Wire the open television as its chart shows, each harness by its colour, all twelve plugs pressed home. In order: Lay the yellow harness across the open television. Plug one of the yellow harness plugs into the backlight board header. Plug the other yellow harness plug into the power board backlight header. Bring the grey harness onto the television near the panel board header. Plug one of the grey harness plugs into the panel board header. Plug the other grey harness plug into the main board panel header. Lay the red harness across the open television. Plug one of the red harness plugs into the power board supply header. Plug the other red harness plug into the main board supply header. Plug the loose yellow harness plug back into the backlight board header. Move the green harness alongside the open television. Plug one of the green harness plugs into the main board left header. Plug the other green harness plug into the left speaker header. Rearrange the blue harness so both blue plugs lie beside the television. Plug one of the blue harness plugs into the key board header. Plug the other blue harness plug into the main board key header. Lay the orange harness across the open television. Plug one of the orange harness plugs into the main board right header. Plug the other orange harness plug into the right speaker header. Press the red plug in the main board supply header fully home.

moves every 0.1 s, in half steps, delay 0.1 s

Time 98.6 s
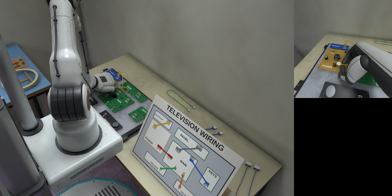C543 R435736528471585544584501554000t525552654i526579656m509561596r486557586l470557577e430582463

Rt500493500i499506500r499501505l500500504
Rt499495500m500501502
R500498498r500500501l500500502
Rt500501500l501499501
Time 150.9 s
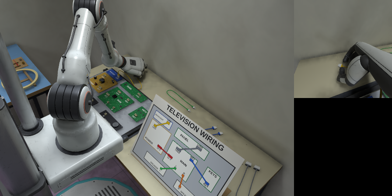C543 R482743577494585552599500511012t524542654i524591657m509561605r486557594l469555584e446604480

R497502508
R498504502
R500504498
R500502498
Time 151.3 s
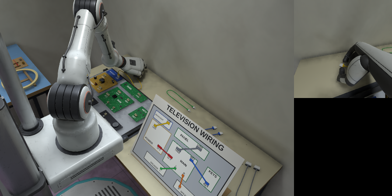C543 R481744579494585553599500511012t524542654i525591657m509561605r486557594l469555584e446605480

R500502498
R500498498
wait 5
Ri500499500
Rt500504500i500495500
hold
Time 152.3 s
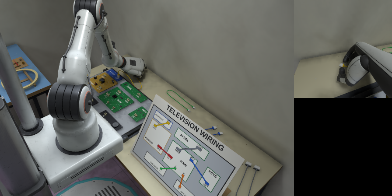C543 R481744579494585553599500511012t524543654i525590656m509561605r486557594l469555584e446606480

Rt500504500i501495500
Rt500503500i501495500
Ri501495500
R498500498t500502500i500495500
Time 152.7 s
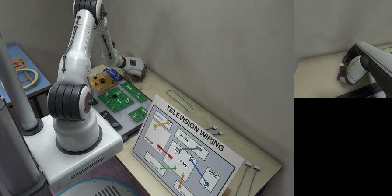C543 R481744579494585553599500511004t525547654i526584657m509562605r486557594l469555584e446606480

Rt500503500i500495500
Rt500499500i500499499
Rt500502499i500497498m500500498r500500498l501501499
Rt500505498i501495497m500500495r500500496l501501496
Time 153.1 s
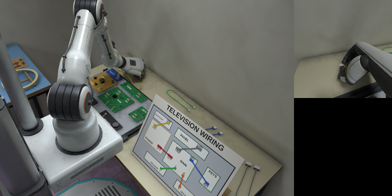C543 R481744579494585553599500511002t525548654i526582657m509562605r486557594l470555584e446606480

Rt500506498i501493497r500500496
Rt500507497i501493497m500500495r500500496l501501496
Rm500500496r500500496l501501497
Rt500507498m500500496r500500496l501501497
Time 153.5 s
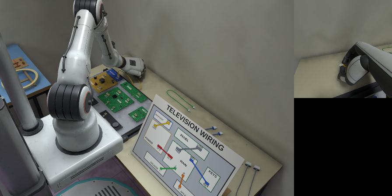C543 R481744579494585553599500511001t525549654i526580656m509562599r486557589l470557579e446606481

Rm500500496r500501496l500501497
Ri501493497m500500496r500501496l500501497
Rm500500496r500501496l500501497
R502494498m500500496r499501496l500501497
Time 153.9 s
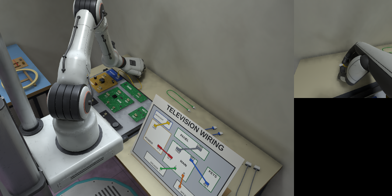C543 R481744579494585553599500511001t525549654i526580657m509562594r486558584l470558575e446606480

R502488496t500506498i501494497m500501497
R495470493500498500500t500505499i501495498m500501497r499502498l500501498
R483448490502494498500t500503499i500497499m500502499l500500499
R466430480504490499500m500500502r500501501l501499501
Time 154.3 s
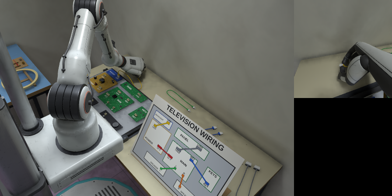C543 R480740578493585553599500513001t524549655i526581657m509563590r486559581l469559573e446600478

R452418468504486499500i501496498m500500504r500500503l501499503
R438414460504482499500l501499503
R431420453504480499500t501504499i501495498r500500501
R423434442504478500500t501505498m500500499r500501499l500500499
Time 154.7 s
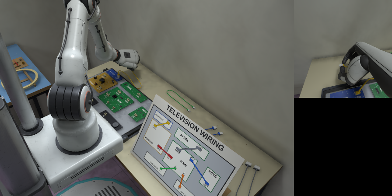C543 R469722571489583555597497524002t524549655i526581657m509563593r486559583l469558575e440584465

R418452433502476502500i501494497m500500498r500501497
R417476425498474504500t501506498m500501497l500501498
R418496417493472505500r500501498
R429516408494474503500r500501498l501501499
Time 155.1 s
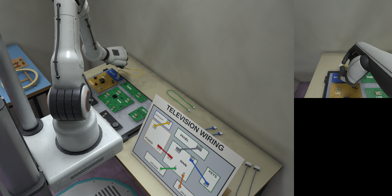C543 R450714556479583552591498540002t524549655i526580657m509564590r486560581l469559573e436574453

R442532402494476501500m500500499
R458546404496478501500
R471552410498480502500
R483552429498486502500
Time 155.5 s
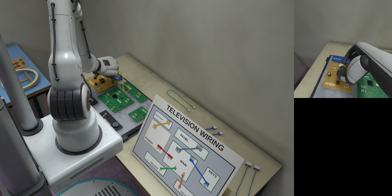C543 R438722535472585544583499555002t524549655i526580657m509564589r486561580l469559573e434573452

R490548454500490502500
R495538475
R499526490t501505498
R500512496i501495497
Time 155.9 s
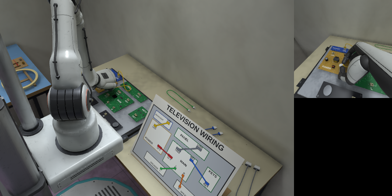C543 R436731527469585543580499560002t524549655i526580657m509564589r486561580l469559573e434578458

Rt500503499i500496498m500500501r499500500
Ri500497499m500499503r500499502l501499502
Rm500499504r500498503l501498503
Rm500499504r500499504l501498503
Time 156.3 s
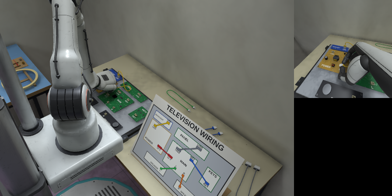C543 R436732526468585542580500560002t524549655i526581657m509563591r486560581l469559574e434579459

R502502500t501502499i501497498m500500504r500499503l500499503
R502504500
R502504500
R500504500
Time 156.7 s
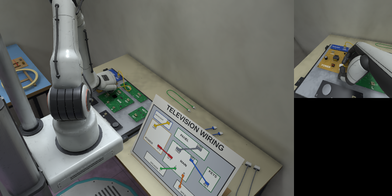C543 R436733527468585542580500560002t525549655i526581657m509563596r486559585l469557577e434580460

R500506498500496500500
R500506498500490500500
R500510498500486500500
R500512498500486500500
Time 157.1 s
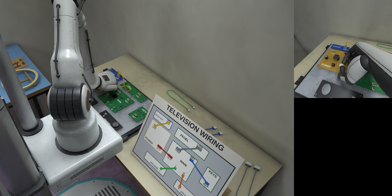C543 R436734527466585541577500564001t526549654i526581657m509563596r486559585l469557577e436581461

R500514496500486500500
R500516496500486502500
R500514496
R500506496500496500500
